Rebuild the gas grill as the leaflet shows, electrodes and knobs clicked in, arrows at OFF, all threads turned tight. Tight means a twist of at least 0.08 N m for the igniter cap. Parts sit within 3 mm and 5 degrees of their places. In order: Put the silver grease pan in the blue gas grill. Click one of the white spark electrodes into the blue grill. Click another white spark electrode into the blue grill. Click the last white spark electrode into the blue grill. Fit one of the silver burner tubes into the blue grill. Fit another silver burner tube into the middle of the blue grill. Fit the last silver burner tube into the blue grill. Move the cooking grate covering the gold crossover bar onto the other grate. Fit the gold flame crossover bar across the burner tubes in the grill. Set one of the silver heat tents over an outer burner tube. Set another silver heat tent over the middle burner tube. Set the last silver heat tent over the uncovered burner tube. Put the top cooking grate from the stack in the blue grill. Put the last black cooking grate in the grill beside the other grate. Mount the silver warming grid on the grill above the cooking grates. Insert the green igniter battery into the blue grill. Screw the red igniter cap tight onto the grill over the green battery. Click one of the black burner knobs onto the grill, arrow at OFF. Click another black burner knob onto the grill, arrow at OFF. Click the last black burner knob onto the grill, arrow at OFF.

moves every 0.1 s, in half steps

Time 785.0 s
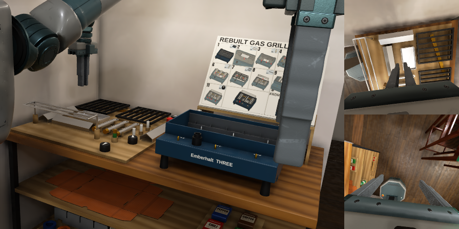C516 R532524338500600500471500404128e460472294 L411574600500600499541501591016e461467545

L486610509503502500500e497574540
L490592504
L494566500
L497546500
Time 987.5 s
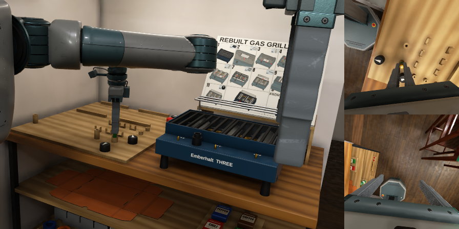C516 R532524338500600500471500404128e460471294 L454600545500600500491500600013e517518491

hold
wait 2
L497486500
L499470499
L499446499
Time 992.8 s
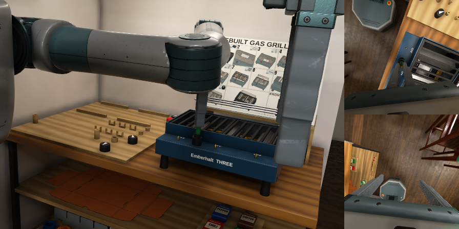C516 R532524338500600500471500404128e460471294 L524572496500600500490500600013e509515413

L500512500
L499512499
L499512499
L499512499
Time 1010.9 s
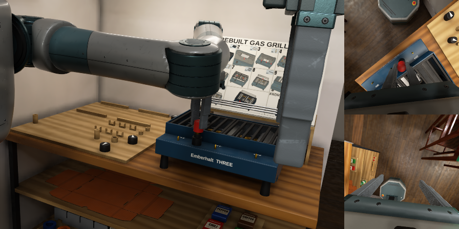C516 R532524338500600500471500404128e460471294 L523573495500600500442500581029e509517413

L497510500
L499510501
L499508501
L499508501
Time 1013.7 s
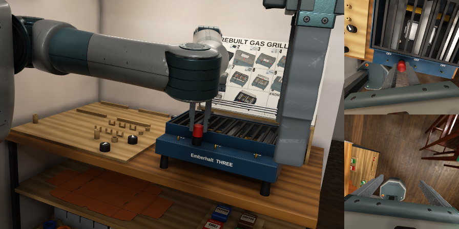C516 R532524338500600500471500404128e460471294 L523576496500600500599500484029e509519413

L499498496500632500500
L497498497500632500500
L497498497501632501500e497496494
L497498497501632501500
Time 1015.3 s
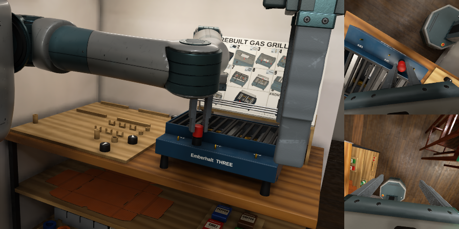C516 R532524338500600500471500404128e460470294 L523576496500600500403500476029e509517413

hold
hold
L497498500500500500510
L497498500500500500509
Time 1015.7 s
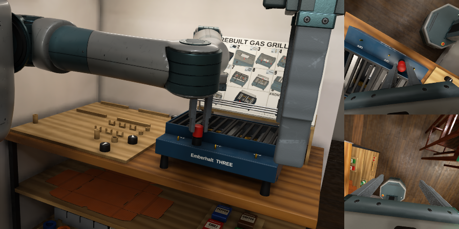C516 R532524338500600500471500404128e460470294 L523576496500600500403500477039e509517413

hold
hold
L499498499500496500500
L499498499500478500500
L497498500501452499500
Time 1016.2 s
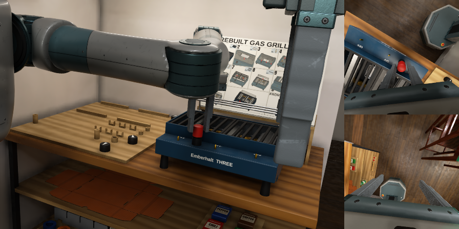C516 R532524338500600500471500404128e460470294 L523576495500600500404500473038e508517413

L499498501501418499500
L499498501499390499500
L499498501499374499500
L497498500499368499500
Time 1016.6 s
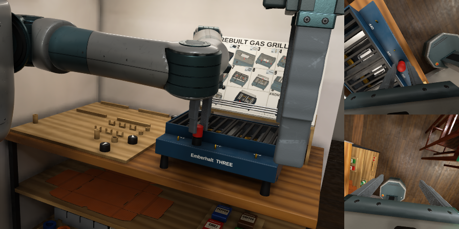C516 R532524338500600500471500404128e460470294 L523576495500600500434500424038e509518413

L497498500500366500500
L497498500500366500500
L497498500500366497500
L499498501500366497500
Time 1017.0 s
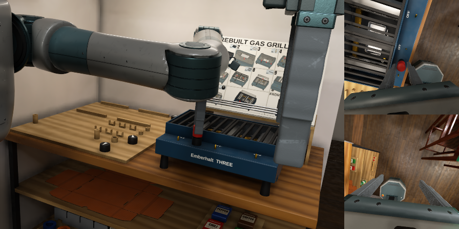C516 R532524338500600500471500404128e460470294 L523576496500600500509500400038e508519413

L497498500500364497500
L499498499499364499500
L499498499499366499500
L499498501500366500500
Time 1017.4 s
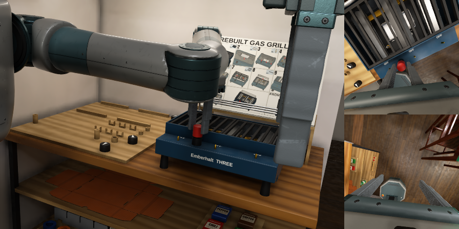C516 R532524338500600500471500404128e460470294 L523576495501600500579500439038e508519413

L499498501500366500500
L497498500499366499500
L497500500499366499500
L497500500499364499500
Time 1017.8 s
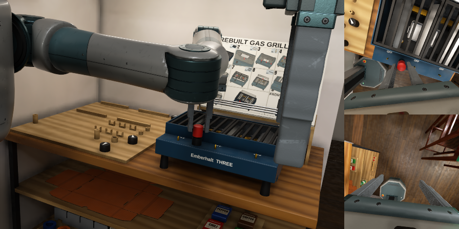C516 R532524338500600500471500404128e460470294 L523576495500600500599499515038e508520413

L497498500500364500500
L497498500500366500500
L497498500499366499500e500498500
L499498501499366499500
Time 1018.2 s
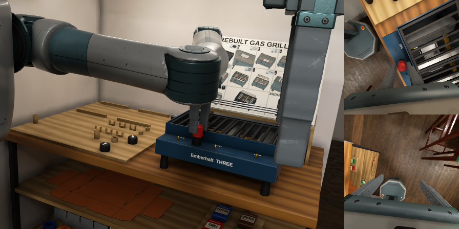C516 R532524338500600500471500404128e460470294 L523576495500600500557499582038e508520413

L499498501499366499500
L499498501500366500500
L497498500500366500500
L499498499499364499500
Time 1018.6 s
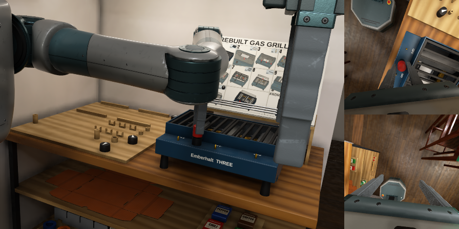C516 R532524338500600500471500404128e460471294 L523576496500600501480499598038e508520413

L499498499499364499500
L497498500499368499500
L497498500500388500500
L497498500500414500500
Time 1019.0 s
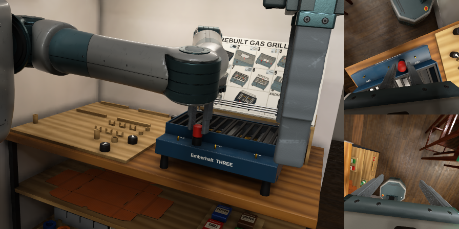C516 R532524338500600500471500404128e460471294 L523576495500600500417500556038e509521413

L497498500500448500500
hold
L499498501
L499498501499498499462
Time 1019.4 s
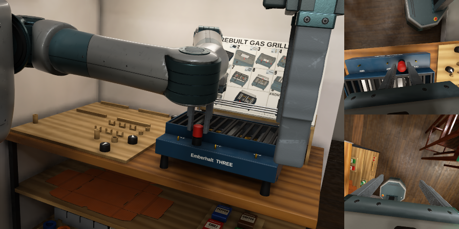C516 R532524338500600500471500404128e460471294 L523576495500600500406500535038e509521413

hold
hold
hold
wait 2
L499498499501524499500
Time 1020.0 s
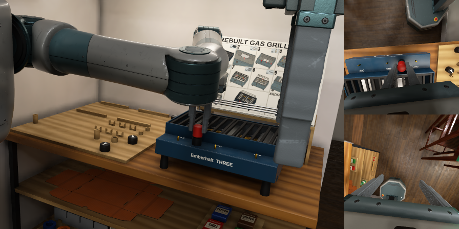C516 R532524338500600500471500404128e460471294 L523576496500600500406500535029e509521413

L499498499501550499500
L500498500500584500500e499498496
L500498500500610500500
L500498500500626500500
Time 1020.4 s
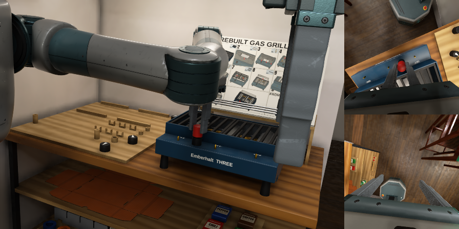C516 R532524338500600500471500404128e460470294 L523576496500600500429500570029e509520413

L500498500500634500500
L500498500501636501500
L500498500501636501500e499496496
L499498499501636501500
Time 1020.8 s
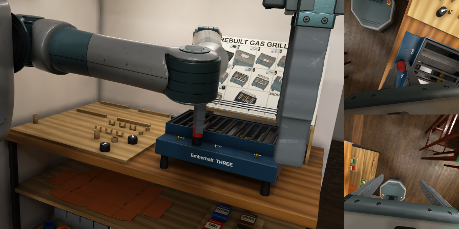C516 R532524338500600500471500404128e460471294 L523576496500600500501500600029e509520413

L500498497501636499500
L500498497501636499500
L500498497501636499500
L500498497501636499500
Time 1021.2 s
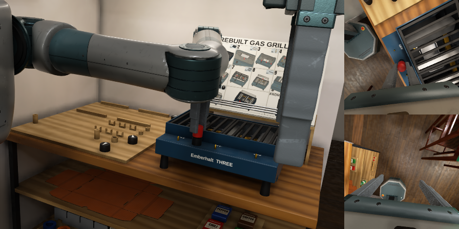C516 R532524338500600500471500404128e460471294 L523576496500600500573500568029e509519413

L500498497500636500500
L499498496501636499500
L499498496501636499500
L499498496500636500500
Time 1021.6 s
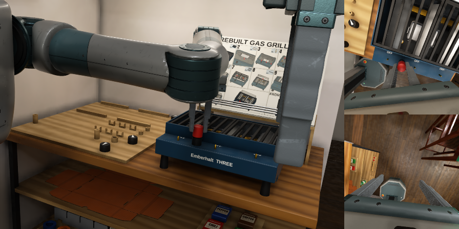C516 R532524338500600500471500404128e460471294 L523576496500600500600500493029e509519413

L499498496500636500500
L499498496500636500500
L497498497500636500500e499494496
L497498497501636501500
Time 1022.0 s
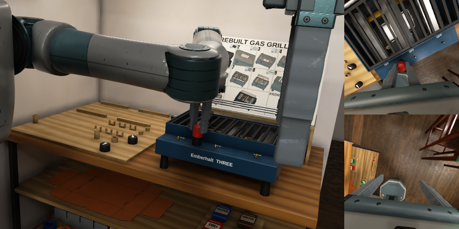C516 R532524338500600500471500404128e460471294 L524576496500600500563500423029e509519413

L497498497501636501500
L497498497501636501500
L497498497501636501500
L496498499501636501500
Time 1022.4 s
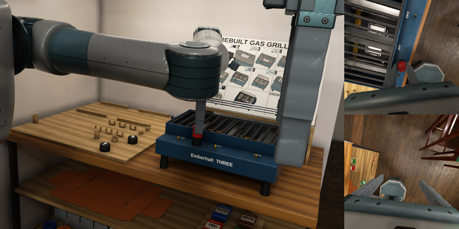C516 R532524338500600500471500404128e460471294 L524576496501600500487500401029e509518413

L496498499501636501500
L496498499501636501500
L496498499501630501500
L497498500501612501500
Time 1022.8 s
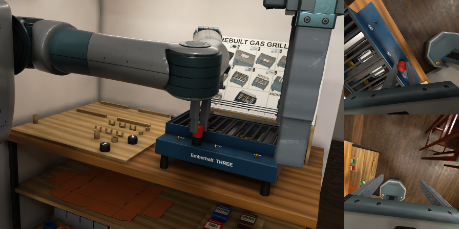C516 R532524338500600500471500404128e460471294 L523577496500600500419500441029e509518413

L497498500501586501500
L497498500500552500500
L497498500501526499500
hold
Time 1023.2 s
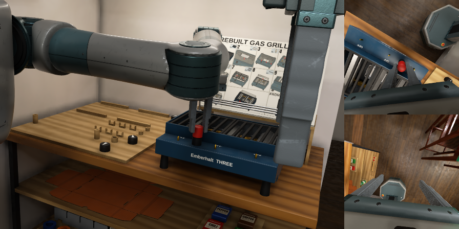C516 R532524338500600500471500404128e460471294 L523577496500600500403500476029e509518413

hold
hold
L497498500500500500510
L497498500500500500509
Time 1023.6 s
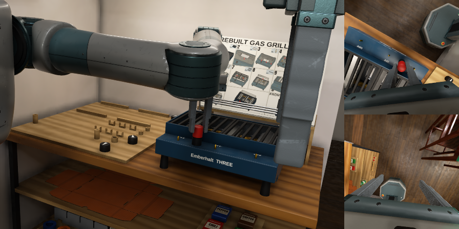C516 R532524338500600500471500404128e460471294 L523577496500600500403500478039e509518413

hold
hold
L500498500501496499500
L499498501501476499500
L497498500500452500500
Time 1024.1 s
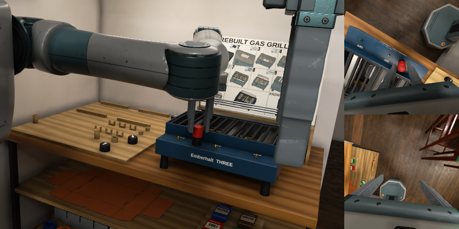C516 R532524338500600500471500404128e460471294 L523577495500600500404500474038e508518413

L497498500500418500500
L497498500499390499500e499500496
L499498501499374499500
L497498500499368499500
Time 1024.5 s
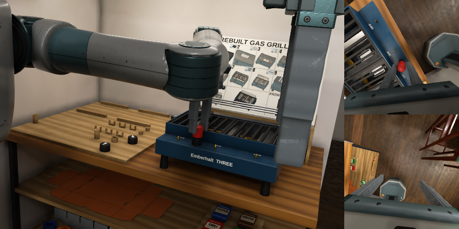C516 R532524338500600500471500404128e460471294 L523576495500600500434500425038e508518413

L497500500500366500500
L497500500500364500500
L500498500501364499500
L499498501500366497500
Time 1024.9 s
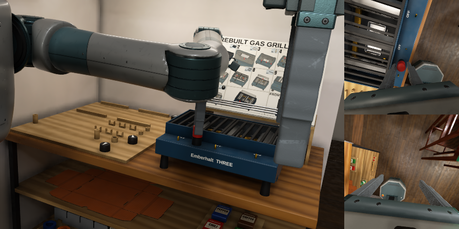C516 R532524338500600500471500404128e460471294 L523577496500600500509500400038e508519413

L497498500500366497500
L497498500499366499500
L497498500499364499500
L497498500499364499500
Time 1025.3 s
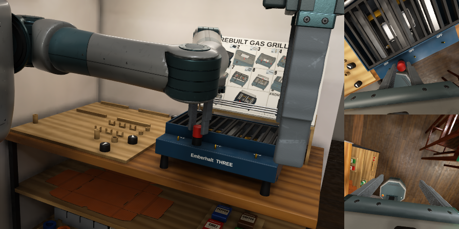C516 R532524338500600500471500404128e460471294 L523577496500600500579500438038e508519413

L497498500500366500500
L499498499500366500500
L500498500500366500500
L499498501499364499500e500498497
